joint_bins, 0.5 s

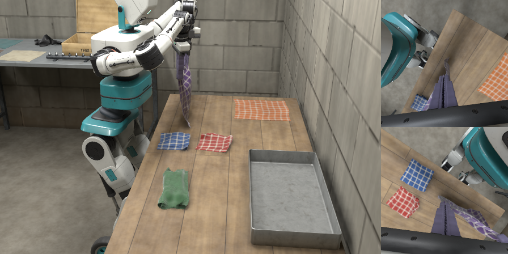R joints 108 30 -75 112 118 -101 54, 330 -72 259, -6 9 -99, -56 82 11, 2. L joints 138 47 -103 126 132 -85 33, 290 142 258, -3 -10 -99, 67 74 -10, 2. Torso joints 333. Base. Camera 914 -1910 876, -25 88 -41, 96 28 0

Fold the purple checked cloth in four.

136 126 135 118 139 119 125 10 137 127 134 117 141 118 118 0 128 128 128 128
